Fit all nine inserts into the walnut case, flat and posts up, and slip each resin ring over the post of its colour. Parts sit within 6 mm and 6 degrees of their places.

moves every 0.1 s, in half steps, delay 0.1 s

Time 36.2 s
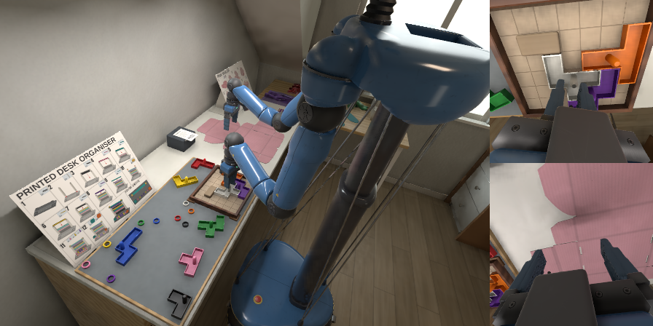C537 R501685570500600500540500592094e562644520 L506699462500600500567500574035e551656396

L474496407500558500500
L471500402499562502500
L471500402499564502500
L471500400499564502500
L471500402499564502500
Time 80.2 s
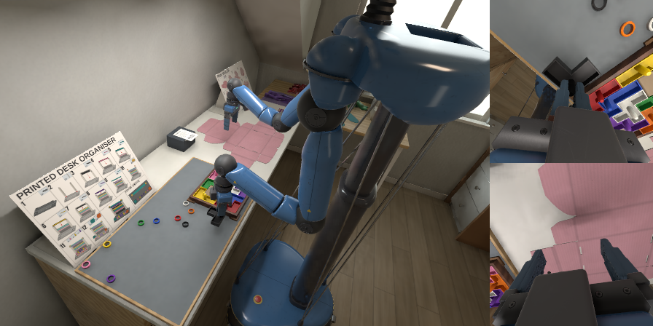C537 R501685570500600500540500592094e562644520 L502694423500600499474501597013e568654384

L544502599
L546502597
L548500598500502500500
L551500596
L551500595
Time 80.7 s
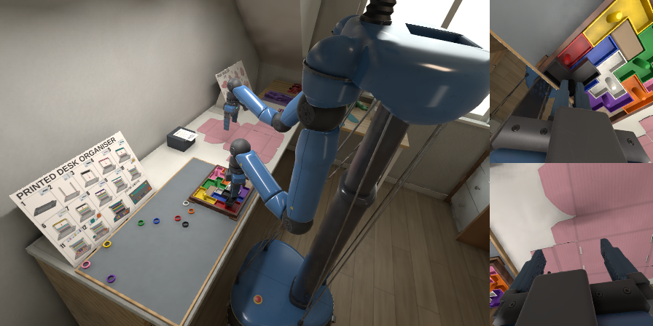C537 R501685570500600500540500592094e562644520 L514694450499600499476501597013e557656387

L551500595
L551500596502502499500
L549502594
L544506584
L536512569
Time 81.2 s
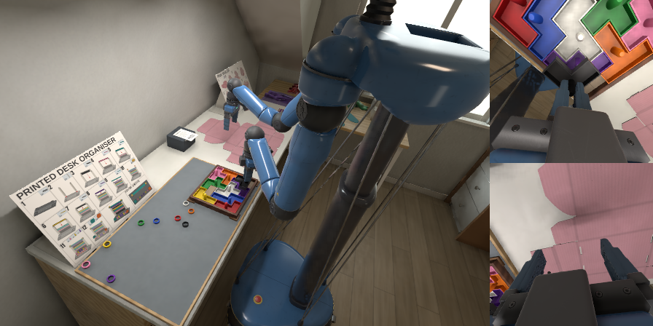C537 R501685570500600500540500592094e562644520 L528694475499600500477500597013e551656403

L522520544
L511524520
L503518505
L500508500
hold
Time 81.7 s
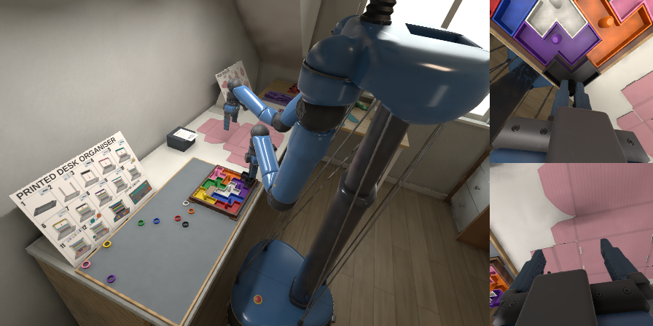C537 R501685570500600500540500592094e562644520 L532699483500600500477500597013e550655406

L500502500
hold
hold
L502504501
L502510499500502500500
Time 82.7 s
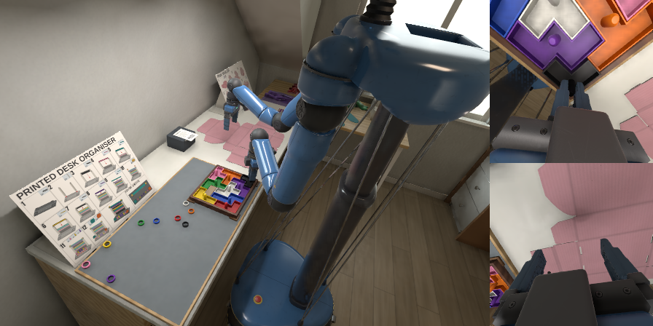C537 R501685570500600500540500592094e562644520 L532705483500600500478500598013e551655406

L500508500
hold
hold
hold
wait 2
L500476500
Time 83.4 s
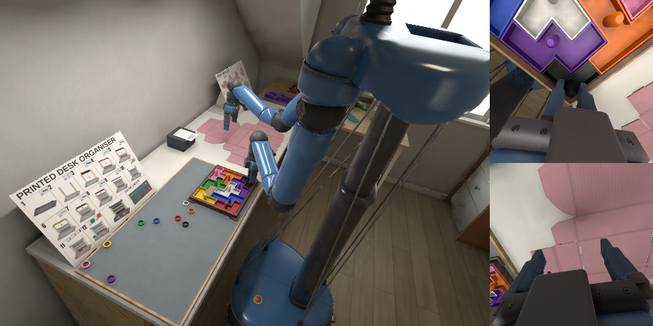C537 R501685570500600500540500592094e562644520 L532706483500600500478500598025e551655405

L497456497500500500517
L480460482499500502500
L458474465499500504500
L438488448498502506500
L423496435498502506500
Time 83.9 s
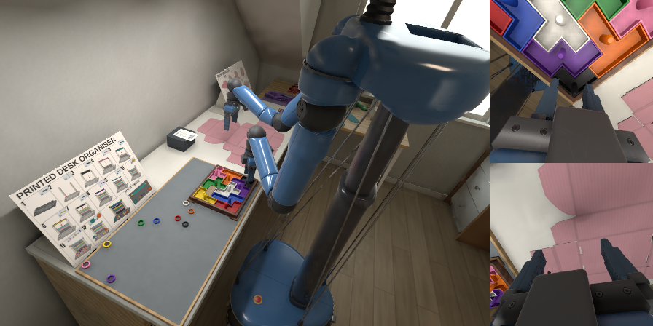C537 R502685570500600500540500592094e562644520 L524698476497600500479500598042e551656402

L419500430498502508500
L419500430498502508500
L418500432498502508500
L418500432498502508500
L416500431497502510500
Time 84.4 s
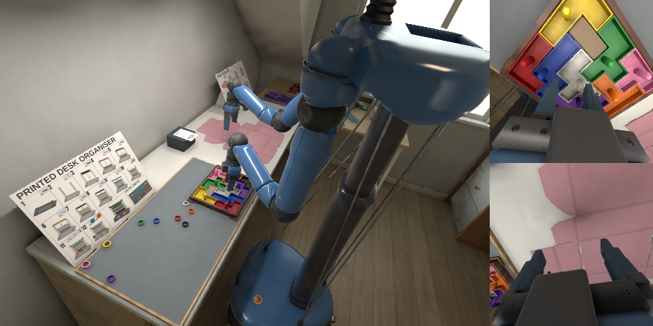C537 R501685570500600500540500592094e562644520 L501698457492600498480500598042e552656395

L416500431497502510500
L418500432498502508500
L416500431498502508500
L416500431497500510500
L416500431497500510500
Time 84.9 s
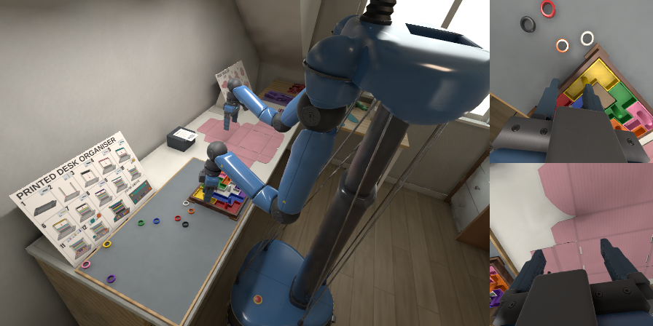C537 R501685570500600500540500592094e562644520 L479698438485599497482500598042e552656394

L416498431498502508500
L416498431500502508500
L416500431500502508500
L416500431497502510500
L416498431497502510500
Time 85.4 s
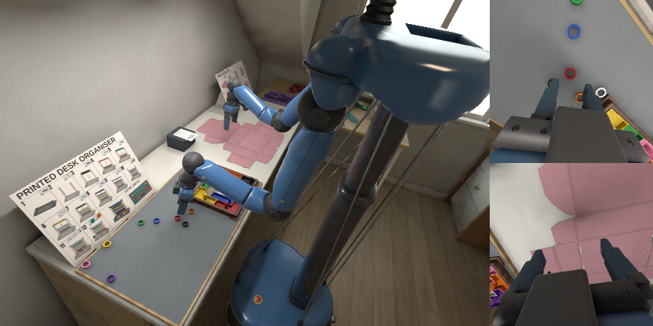C537 R501685570500600500540500592094e562644520 L456698419478597497483500599042e544655396

L416498431498502508500
L416498433498502508500
L416498433498502508500
L416498431498502508500
L416498431500502508500
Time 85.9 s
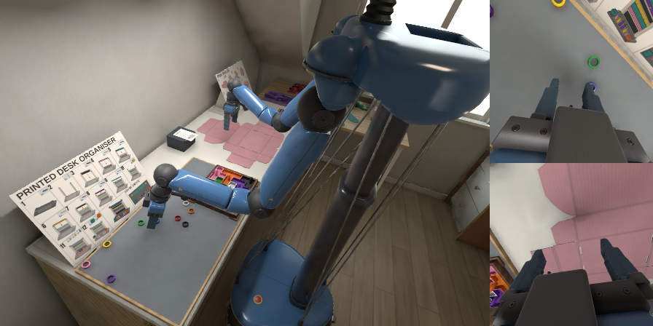C537 R501685570500600500540500592094e562644520 L433698400472596496485500599042e529653395

L416498431500502508500
L416498433497500510500
L416498433497500510500
L416498431500502508500
L418498432500502508500
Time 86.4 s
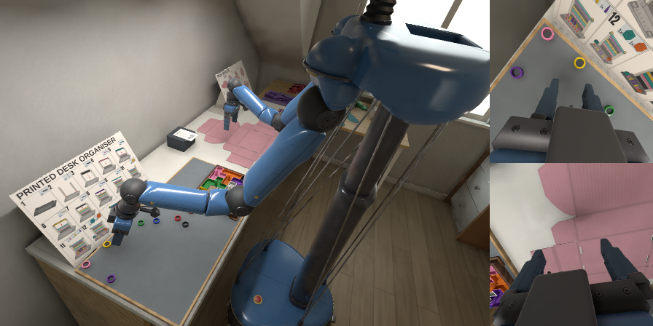C537 R501685570500600500540500592094e562644520 L410698381465594495487500599042e511645390

L419498434500502508500
L427504443498502508500
L439510453498500506500
L462516472
L484520489
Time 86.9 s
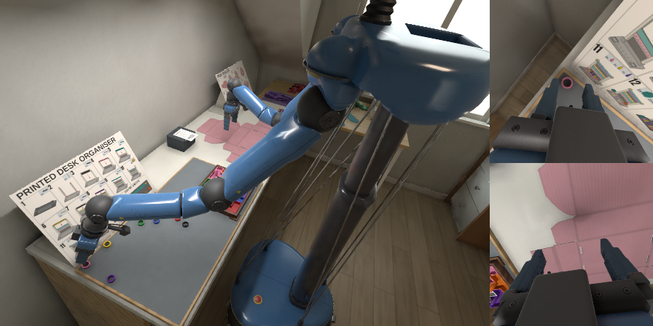C537 R501685570500600500540500592094e562644520 L393700366460592495488500599042e495634383

L496516499
L500508500
hold
hold
hold
L502512501
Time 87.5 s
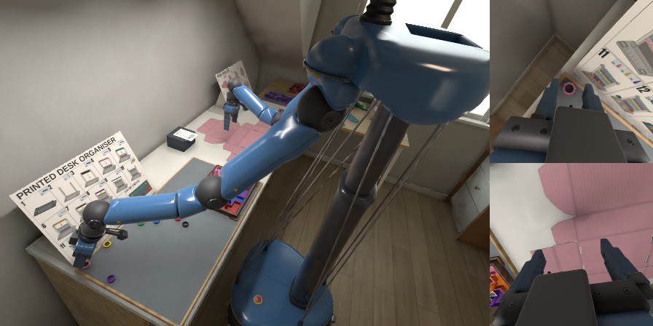C537 R501685570500600500540500592094e562644520 L393703366460592495488500599042e493633383

L504522501
L504528499
L502530499499502502460
L502524499499502502460
L500514500500500500460
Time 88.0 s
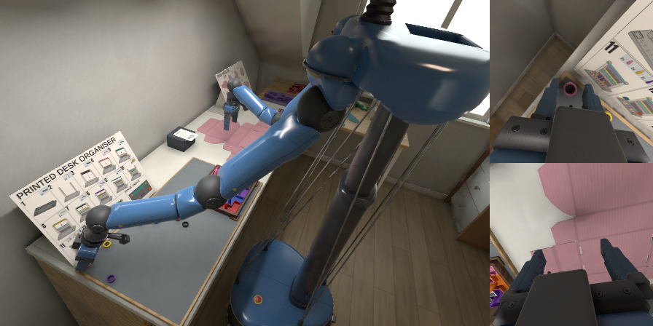C537 R501685570500600500540500592094e562644520 L394710366460591495489500599042e492632382

hold
L500500500500500500472
hold
hold
hold
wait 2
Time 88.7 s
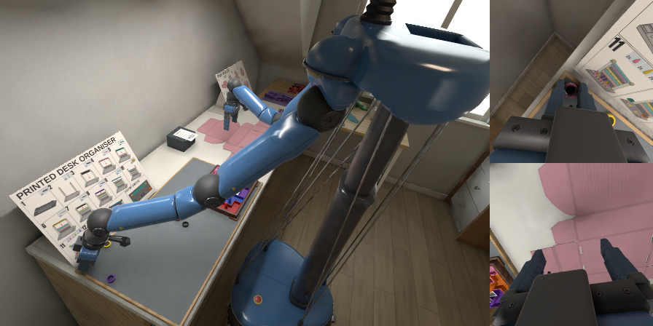C537 R501685570500600500540500592094e562644520 L393711366460591495489500599024e492631382

L500488500
L501472502
L507448511
L517434522
L536450546
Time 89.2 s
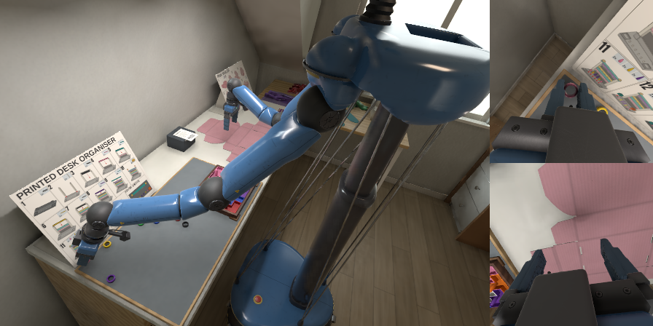C537 R501685570500600500540500592094e562644520 L395701368460591495488500599024e497636384

L554476570
L563494583
L564498586
L564500586
L565502584
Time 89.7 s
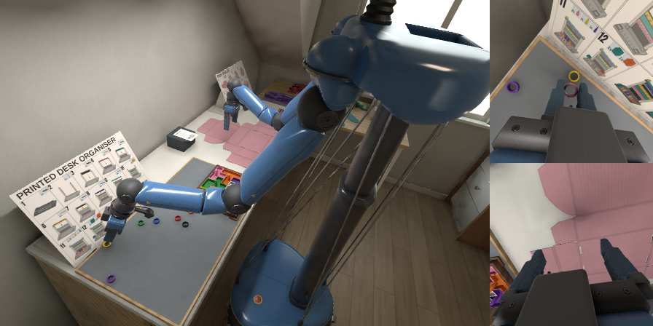C537 R501685570500600500540500592094e562644520 L412697390459591495488501599024e515648393

L565502584
L563500583
L562500585
L565500584
L563500583
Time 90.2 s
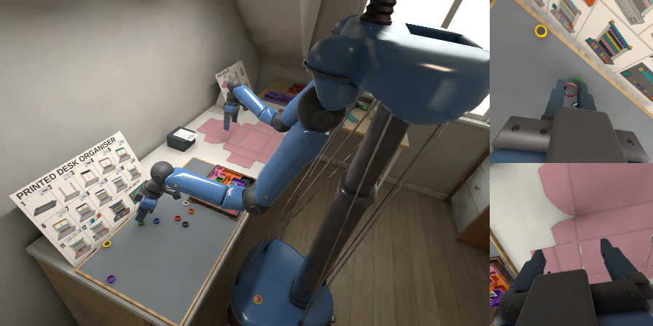C537 R501685570500600500540500592094e562644520 L429698413459591495488501599024e531653398

L563500583
L563500583
L565502584
L563500583
L563500583
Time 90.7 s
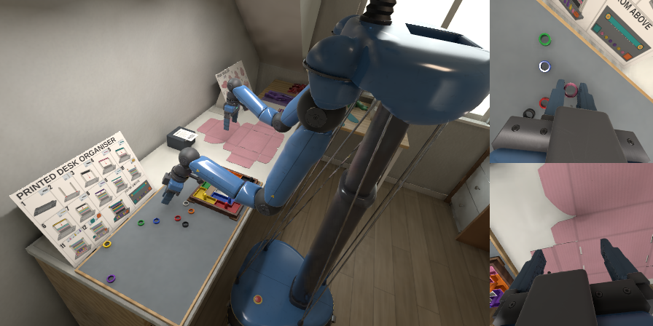C537 R501685570500600500540500592094e562644520 L447698436459591495488501599024e540655401

L563500583
L563500583
L563500583
L565500584
L565500584
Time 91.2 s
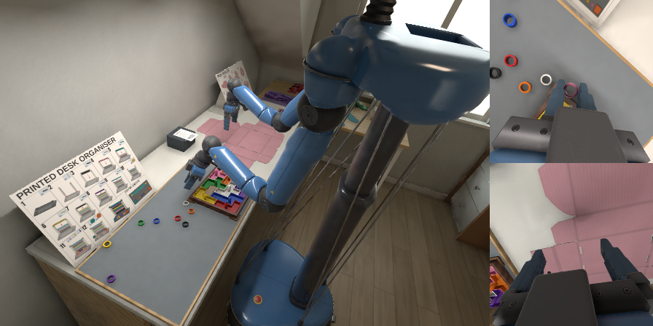C537 R501685570500600500540500592094e562644520 L465698460459591495488501599024e543655405

L563500583
L562500585
L563500583
L558500578
L551500567
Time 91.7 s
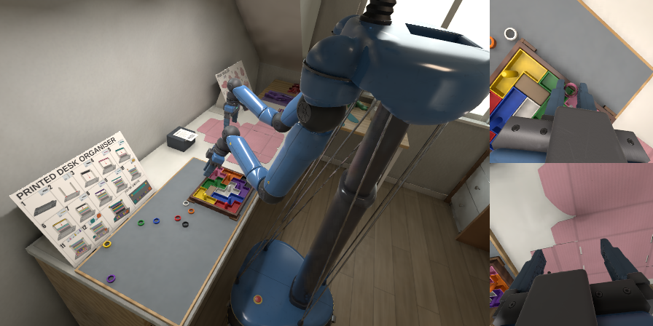C537 R501685570500600500540500592094e562644520 L482698482459591495488501599024e542653415

L538500549
L526500533
L515500519
L507500511
hold
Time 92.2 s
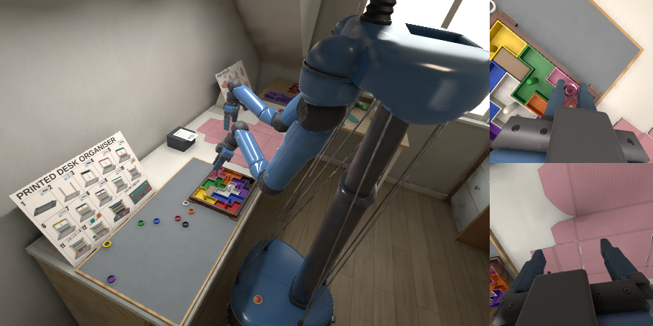C537 R501685570500600500540500592094e562644520 L488698491460591495488500599024e542651420

L502500501
hold
hold
L502504501
L502512499
L502520499
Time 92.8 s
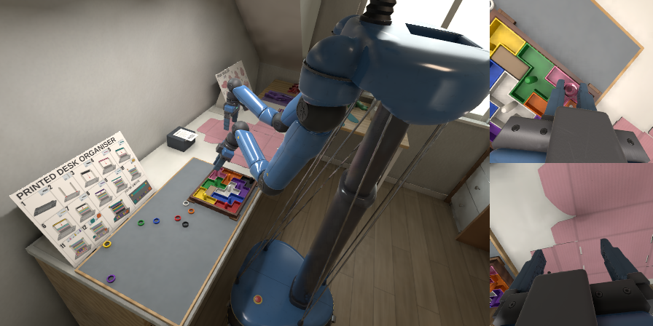C537 R501685570500600500540500592094e562644520 L489699491460591495488500599024e543651420

L502524501
L500522500
L500518500500500500510
L501512498500500500508
L500506500
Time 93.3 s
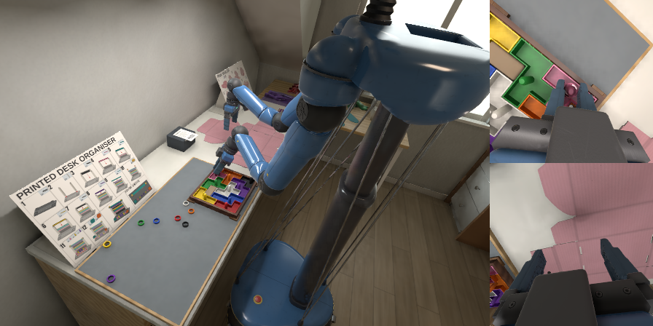C537 R501685570500600500540500592094e562644520 L489705491460591495488501599024e543651420

L500502500
hold
hold
hold
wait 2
L500478500
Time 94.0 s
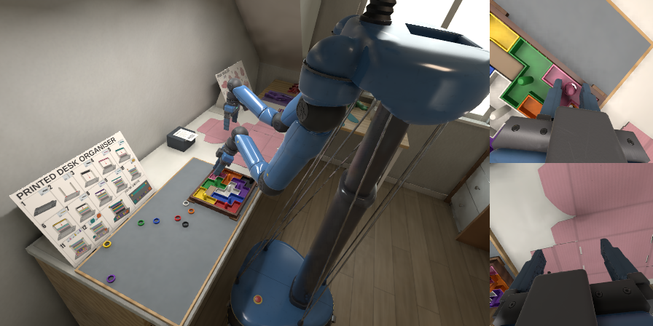C537 R501685570500600500540500592094e562644520 L489705491460591495488500599032e543651420

L499458496501498498510
L488462476502486494500
L477478451503470488500
L465492429505458485500
L458500417506452481500
